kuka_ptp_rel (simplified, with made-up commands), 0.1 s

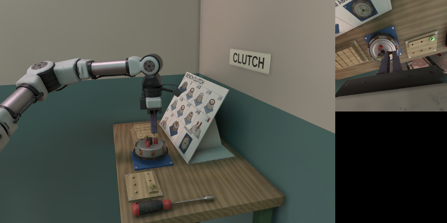R joints -51 111 85 93 69 94 -16, 760 18 136, 0 0 -100, -45 -89 0, 9. Torso joints 570. Base. Camera 345 -682 464, 53 79 -31, 82 -57 -2

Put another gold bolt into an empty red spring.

PTP_REL {A1 0.25, A2 -0.36, A3 0.91, A4 -1.71, A5 0.46, A6 -0.17, A7 -0.45}
GRIP(0.0)
